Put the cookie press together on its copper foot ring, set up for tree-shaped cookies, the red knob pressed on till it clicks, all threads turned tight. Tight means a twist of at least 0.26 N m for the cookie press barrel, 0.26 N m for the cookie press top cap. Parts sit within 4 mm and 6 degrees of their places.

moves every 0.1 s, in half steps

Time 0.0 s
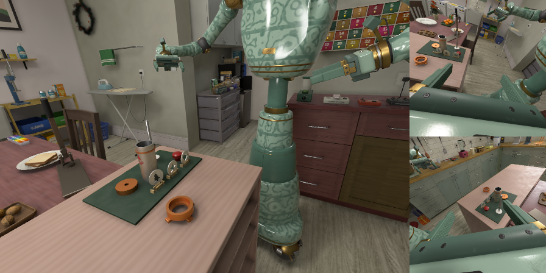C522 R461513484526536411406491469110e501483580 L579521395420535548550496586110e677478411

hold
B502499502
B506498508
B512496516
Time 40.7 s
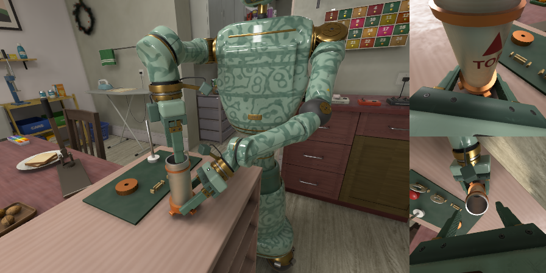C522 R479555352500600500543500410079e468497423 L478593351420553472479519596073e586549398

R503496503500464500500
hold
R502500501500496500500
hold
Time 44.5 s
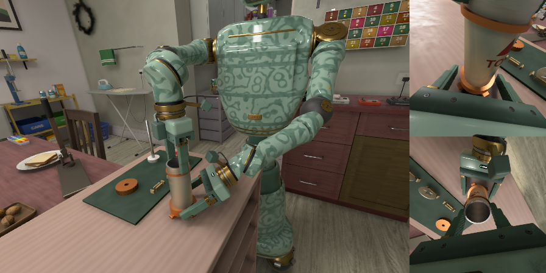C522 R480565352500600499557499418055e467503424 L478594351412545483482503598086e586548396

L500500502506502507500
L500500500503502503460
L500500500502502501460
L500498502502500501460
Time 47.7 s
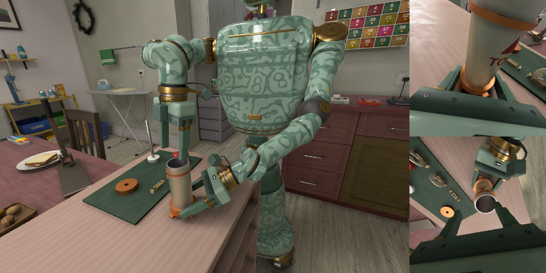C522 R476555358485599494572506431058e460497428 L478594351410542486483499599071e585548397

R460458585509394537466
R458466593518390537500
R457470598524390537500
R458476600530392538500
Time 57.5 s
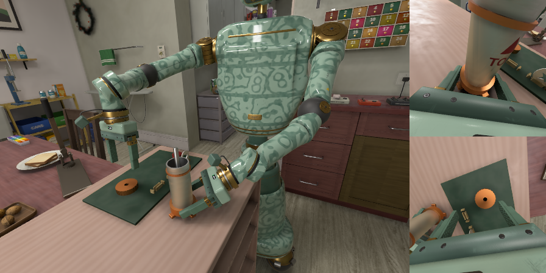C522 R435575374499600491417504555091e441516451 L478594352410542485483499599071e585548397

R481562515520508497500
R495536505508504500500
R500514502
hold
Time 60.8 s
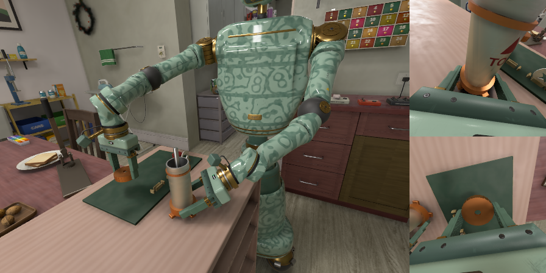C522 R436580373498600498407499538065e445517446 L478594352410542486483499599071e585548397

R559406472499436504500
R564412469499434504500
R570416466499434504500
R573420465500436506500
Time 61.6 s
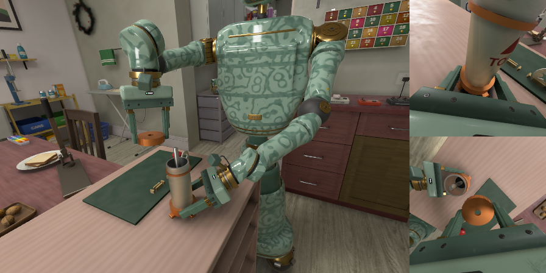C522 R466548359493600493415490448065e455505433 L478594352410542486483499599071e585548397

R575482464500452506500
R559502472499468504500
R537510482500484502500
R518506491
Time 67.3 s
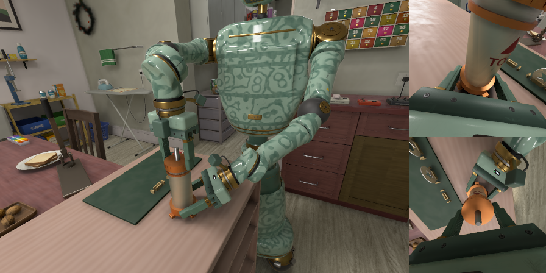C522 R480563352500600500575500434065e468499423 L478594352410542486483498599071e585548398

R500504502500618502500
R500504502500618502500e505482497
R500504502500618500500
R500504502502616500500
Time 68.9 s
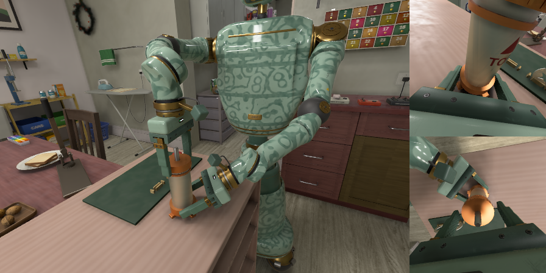C522 R480563352500600501467501406084e469495423 L478594352410542486483499599071e585548398

R500498502498386500500
R500500500500382500500
R499500502500380500500
R500500502500380500500
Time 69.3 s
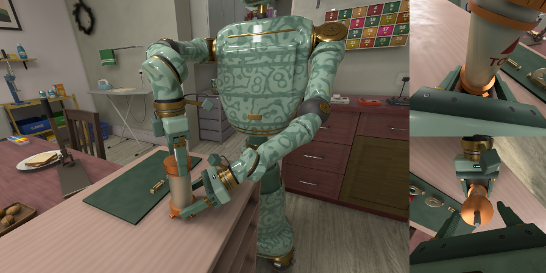C522 R480563352500600501547501412084e469498423 L478594352410542486484499599071e585548397

R500498502500380498500
R500498500500382500500
R500500502500384500500e500508500
R500498502500380500500
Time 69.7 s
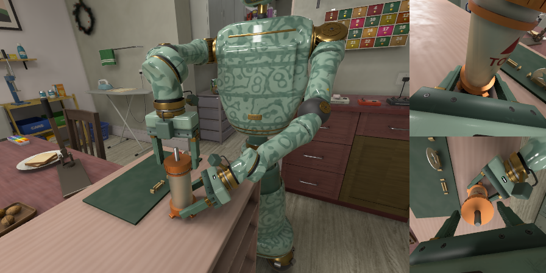C522 R480563352500600501598500479084e468501423 L478594352410542486484499599071e585548397

R499498502500382500500
R500500500500382500500
R502500500500382500500
R502498501500382500500
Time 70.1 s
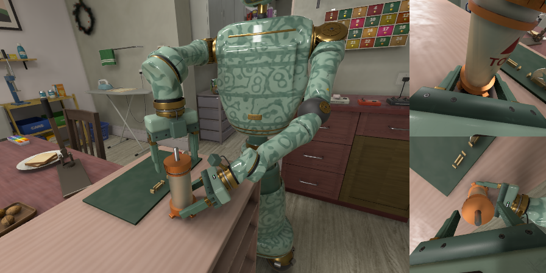C522 R480563352500600500581500559084e468503424 L478594352410542486484499599071e585548398

R500498502500380500500e499506502
R500498500500382498500
R500498500500380500500
R500500502500382500500
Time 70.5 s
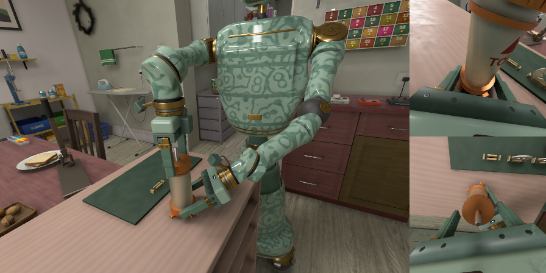C522 R480563352500600500508500600084e468505424 L478594352410542486484499599071e585548397

R500498502500382500500
R500498502500382500500
R500500502500382500500
R500500502500380498500e499506502
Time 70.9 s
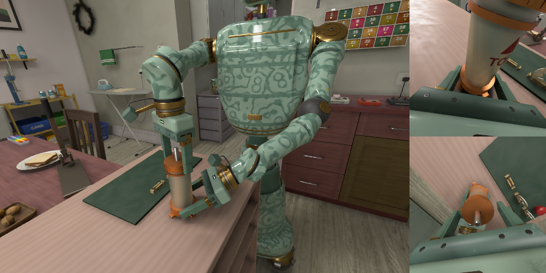C522 R480563352500600501430499571084e469508424 L478594352410542486484499599071e585548397

R500498500500382498500
R500498500500382500500
R500498502498382500500
R502498501498382500500
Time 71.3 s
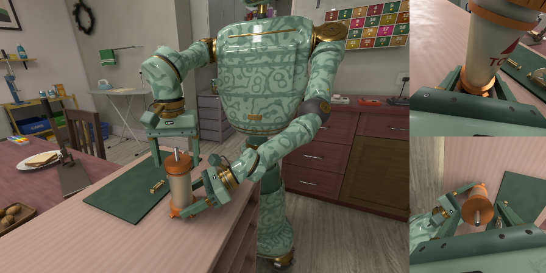C522 R480563352500600500400500494084e469510424 L478594352410542486484499599071e585548397

R500498502500398500500
R500500502500416500500
R500500500500444500500
R500498500500468500460
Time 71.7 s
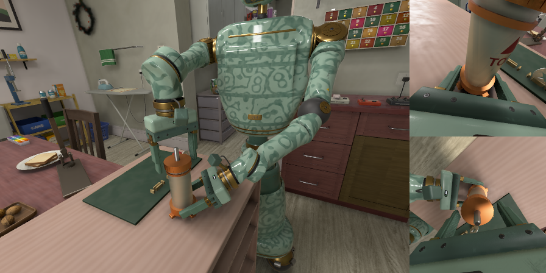C522 R480563352500600500422500438084e470511424 L478594352410542486484499599071e585548397

R502498501500484500460
R502498501500492500460
R500498502500496500490
R500498500500498500490
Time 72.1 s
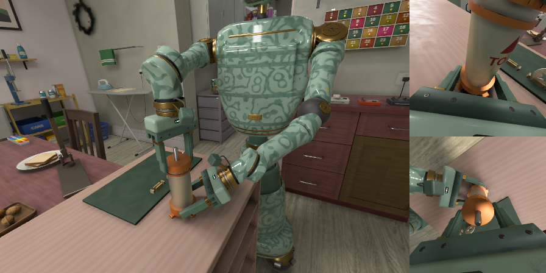C522 R480563352500600500427500431065e470512424 L478594352410542485483499599071e585548398

R500498500500500500490
hold
hold
hold
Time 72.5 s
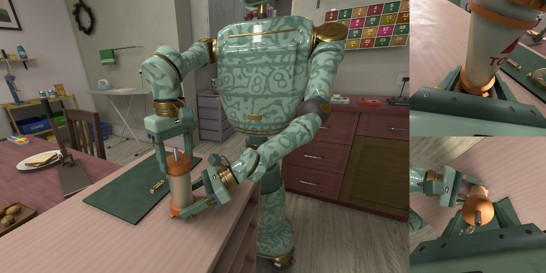C522 R480563352500600500428500431065e470511424 L478594352410542486484499599071e585548397

R500498502500524500500e496492501
R500498502500550500500
R500498502500580500500
R500500502500602500500
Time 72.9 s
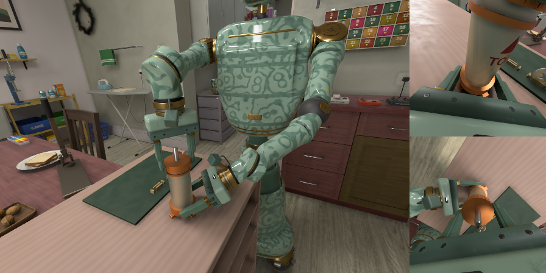C522 R480563352500600500406500467065e469510424 L478594352410542486484499599071e585548397

R500500502500614500500
R502500500500616500500
R502500500500614500500
R502500500498616500500e494486500
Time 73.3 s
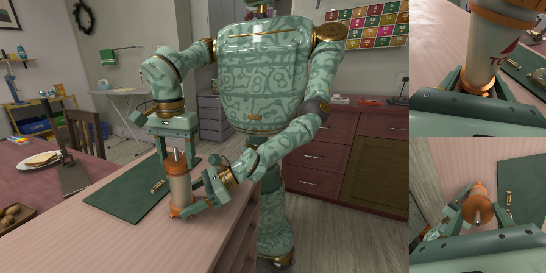C522 R480563352500600501412500547065e469509424 L478594352410542486484499599071e585548398

R500500502498616500500
R500500502500616500500
R500500500500616500500
R502500500500616500500
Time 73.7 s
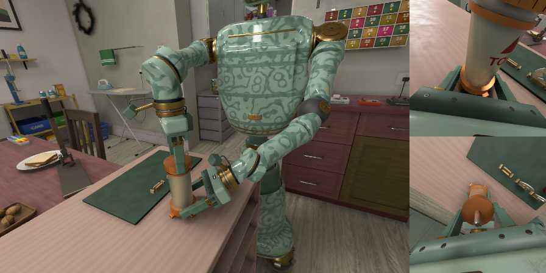C522 R480563352500600501476499597065e469507424 L478594352410542486484499599071e585548398

R502500500498616500500
R500500500498616500500
R500500500498616500500e494484500
R500500500498614500500
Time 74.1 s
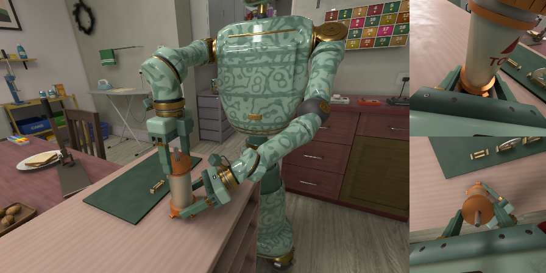C522 R480563353500600501556499583065e468505424 L478594352410542485483499599071e585548398

R502500500499616502500
R502500500499616502500
R500500500499616502500
R500500500498616500500
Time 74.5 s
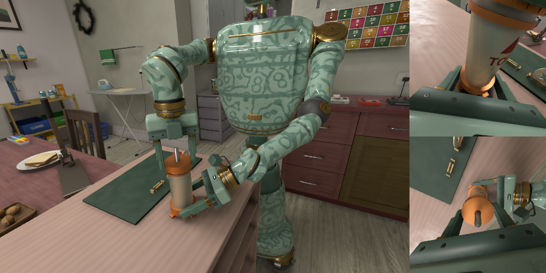C522 R480564352500600501599500514065e468502424 L478594352410541486483499599071e585548398

R500500500499616502500
R500500500499616502500e500482498
R500500500499616502500
R500500500500614500500
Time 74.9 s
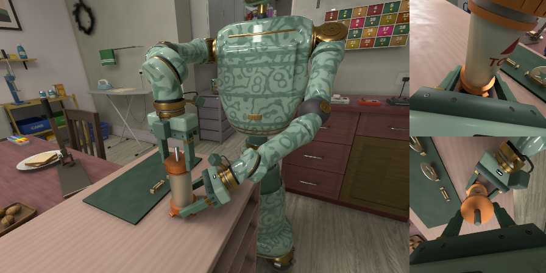C522 R480564352499600500579501439067e468499423 L478594352410542488486499599071e585548397

R502500500500606500490
R502500500500586500490
R502498501498562500490
R502498501498540499500
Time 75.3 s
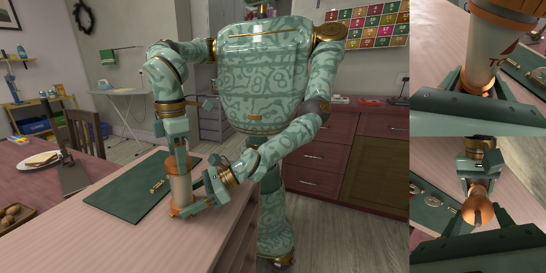C522 R480564352499600501537501407066e468498423 L478594352410542487485499599071e585548397

R500500500498520499500 L500500498
hold
hold
hold
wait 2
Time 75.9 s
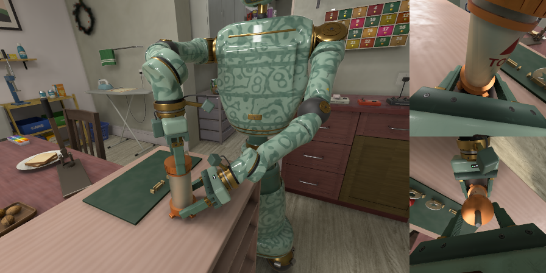C522 R480564352500600500532500405065e468498423 L478594352410542486484499599071e584548397

R500498502500524500500
R500498502500552500500
R502498500500584500500e507486494
R502500500500608500500
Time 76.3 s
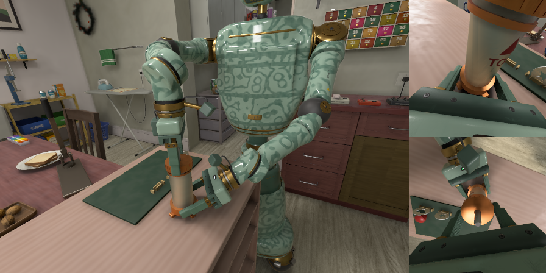C522 R480564352500600501492501400066e468497423 L478594352410542488486498599071e585548397

R502500500498606500500
R500500500498588500500
R500500500498562500500
R500498500500540500500
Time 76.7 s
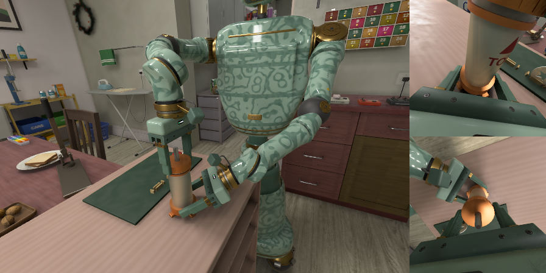C522 R480564352500600500443500418066e469495423 L478594352410542488486499599071e584548397

R500498500500522500500
hold
hold
R500498502500504500525
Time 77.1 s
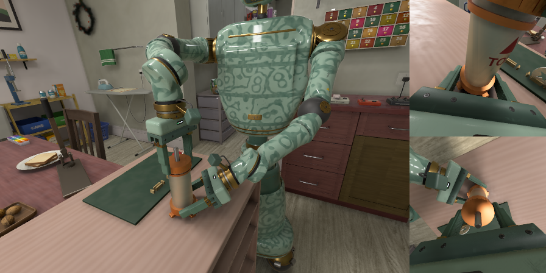C522 R480564352500600500439500421066e469495423 L478594352410542487485499599071e585548397

hold
hold
R500498500
hold
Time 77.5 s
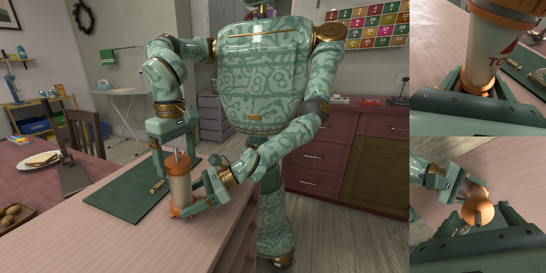C522 R480564352500600500438501422091e469494423 L478594351410542485483499599071e585548398

R500496502
R502496501498498500500
R500488500496486501500
R500480500494470501500
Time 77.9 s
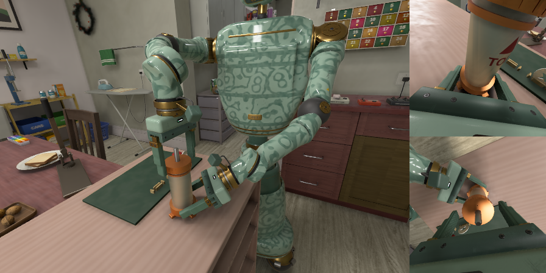C522 R480562352500600499443499418091e468494423 L478594351410542485483499599071e585548398

R500462498490442501500e475476515
R501446498485418500500
R502430500482398503500
R501426504479390505500
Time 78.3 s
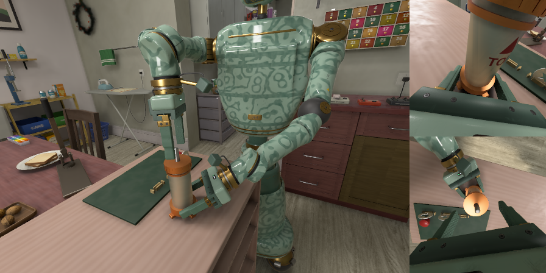C522 R480551352502599488501488401091e461489427 L478594351410542485484499599071e585548397

R498428515479388507500
R493434531478388512500
R490450548477388516500
R486468566476388521470
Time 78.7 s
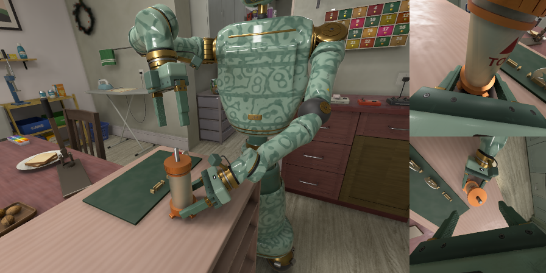C522 R479539359507597476574478436089e449487438 L478594351410541485484499599071e585548397

R484490574478388526500
R485506576478390528500e440526579
R485518576479392530500
R485524576477392533500
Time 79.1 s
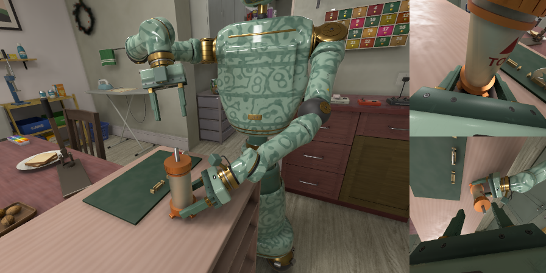C522 R475540375510594466599493511061e436492455 L478594351410542485484499599071e585548397

R485528576476390537500
R486532574477392539500
R487534571478394543500
R485538572478394545500
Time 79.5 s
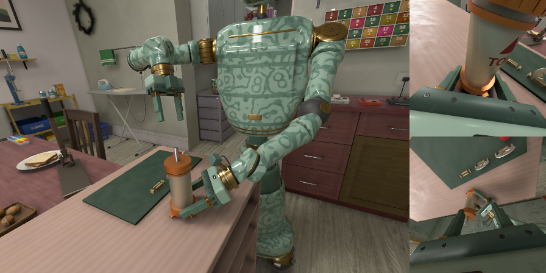C522 R472547390513590459561526575061e429500473 L478594352410542485483499599071e585548397

R485540570478396545500
R487542569477396547500
R487544569478396549500
R486544568478396551500
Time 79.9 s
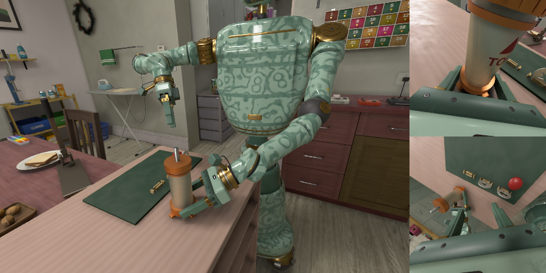C522 R469556404515588454484548586061e426504491 L478594352410542485483499599071e585548397

R488546565479398553500
R487550563479398553500
R489552563481398554500
R489556561479398555500
